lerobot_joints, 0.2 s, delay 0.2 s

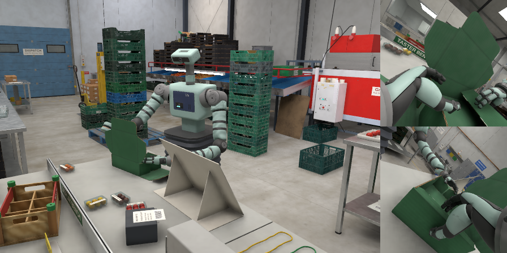R joints 40 17 -9 68 106 -103 -40, 515 -97 57, 0 28 -96, 2 96 28, 51, tips 13 8 104, 18 72 105, 3 73 105. L joints 15 19 -14 82 120 -38 2, 513 99 75, 10 -99 -11, -99 -9 -11, 57, tips 16 -5 105, 18 -74 105, 5 -75 105. Torso joints 320. Base. Camera 1588 1293 655, -75 -62 -24, -64 77 1
{"right_j1.pos": 40.4, "right_j2.pos": 17.1, "right_j3.pos": -9.2, "right_j4.pos": 68.1, "right_j5.pos": 106.1, "right_j6.pos": -103.2, "right_j7.pos": -39.6, "right_grip.pos": 64, "right_thumb_x.pos": 12.6, "right_thumb_y.pos": 8.3, "right_thumb_z.pos": 104.4, "right_index_x.pos": 17.7, "right_index_y.pos": 71.6, "right_index_z.pos": 105.4, "right_middle_x.pos": 3.3, "right_middle_y.pos": 72.6, "right_middle_z.pos": 105.5, "left_j1.pos": 15.0, "left_j2.pos": 19.5, "left_j3.pos": -13.9, "left_j4.pos": 82.4, "left_j5.pos": 120.0, "left_j6.pos": -37.8, "left_j7.pos": 1.7, "left_grip.pos": 71, "left_thumb_x.pos": 16.5, "left_thumb_y.pos": -5.3, "left_thumb_z.pos": 104.9, "left_index_x.pos": 17.8, "left_index_y.pos": -74.3, "left_index_z.pos": 105.4, "left_middle_x.pos": 5.4, "left_middle_y.pos": -75.5, "left_middle_z.pos": 105.2, "t1.pos": 319.7, "forward.pos": 0.0, "left.pos": 0.0, "turn_left.pos": 0.0}

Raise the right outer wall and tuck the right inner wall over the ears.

{"right_j1.pos": 40.1, "right_j2.pos": 17.0, "right_j3.pos": -8.7, "right_j4.pos": 66.7, "right_j5.pos": 106.2, "right_j6.pos": -102.9, "right_j7.pos": -41.6, "right_grip.pos": 39, "right_thumb_x.pos": 12.7, "right_thumb_y.pos": 15.1, "right_thumb_z.pos": 104.4, "right_index_x.pos": 17.7, "right_index_y.pos": 67.0, "right_index_z.pos": 105.4, "right_middle_x.pos": 3.3, "right_middle_y.pos": 69.1, "right_middle_z.pos": 105.5, "left_j1.pos": 15.0, "left_j2.pos": 18.8, "left_j3.pos": -13.4, "left_j4.pos": 81.3, "left_j5.pos": 120.9, "left_j6.pos": -38.5, "left_j7.pos": 1.0, "left_grip.pos": 70, "left_thumb_x.pos": 12.9, "left_thumb_y.pos": -4.8, "left_thumb_z.pos": 104.7, "left_index_x.pos": 17.8, "left_index_y.pos": -74.5, "left_index_z.pos": 105.4, "left_middle_x.pos": 3.3, "left_middle_y.pos": -75.0, "left_middle_z.pos": 105.3, "t1.pos": 319.4, "forward.pos": 0.0, "left.pos": 0.1, "turn_left.pos": 0.0}
